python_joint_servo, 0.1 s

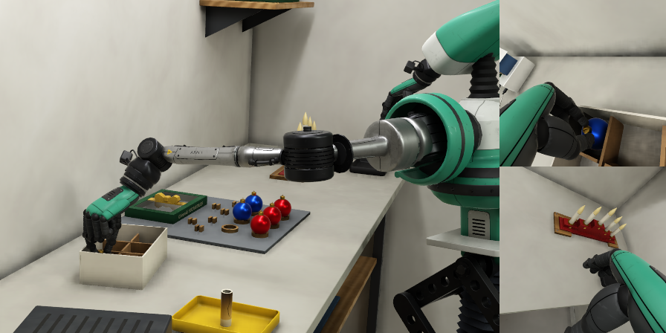R joints -3 124 25 124 95 -55 54, 471 -239 237, 0 0 -100, 100 0 0, 96, tips 15 -12 123, 21 106 124, 4 106 125, -13 107 122, -28 104 102. L joints 69 88 -68 66 55 -66 70, 404 775 66, 1 4 -100, -12 -99 -4, 3, tips 14 -35 125, 15 -61 125, 7 -45 64, -10 -43 57, -22 -42 51. Torso joints 235. Base. Camera -927 1533 609, 74 -64 -23, -65 -76 4
right.servo_j([-0.054, 2.172, 0.438, 2.167, 1.656, -0.959, 0.941])
right.gripper.move(0.096)
right.move_thumb(0.015, -0.012, 0.123)
right.move_index(0.021, 0.106, 0.124)
right.move_middle(0.004, 0.106, 0.125)
right.move_ring(-0.013, 0.107, 0.122)
right.move_little(-0.028, 0.104, 0.102)
left.servo_j([1.203, 1.540, -1.193, 1.149, 0.964, -1.152, 1.229])
left.gripper.move(0.003)
left.move_thumb(0.014, -0.035, 0.125)
left.move_index(0.015, -0.061, 0.125)
left.move_middle(0.007, -0.045, 0.064)
left.move_ring(-0.010, -0.043, 0.057)
left.move_little(-0.022, -0.042, 0.051)
torso.move(0.235)
base.move(0.000, 0.000, 0.000)

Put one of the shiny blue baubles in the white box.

left.servo_j([1.217, 1.545, -1.177, 1.154, 0.960, -1.176, 1.212])
left.gripper.move(0.010)
left.move_thumb(0.014, -0.028, 0.125)
left.move_index(0.015, -0.066, 0.125)
left.move_middle(0.007, -0.045, 0.065)
left.move_ring(-0.010, -0.042, 0.058)
left.move_little(-0.022, -0.041, 0.052)
